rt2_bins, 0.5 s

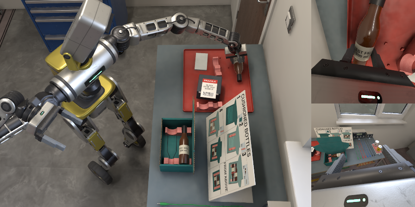R 333 -274 535, 88 26 -40, 40 -85 34, 110. L 438 688 31, 13 25 -96, -78 -56 -26, 47. Base. Camera 883 -395 1438, -38 36 -85, 76 64 -7

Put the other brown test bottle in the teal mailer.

0 128 128 128 128 128 128 0 122 114 185 128 128 128 169 128 128 128
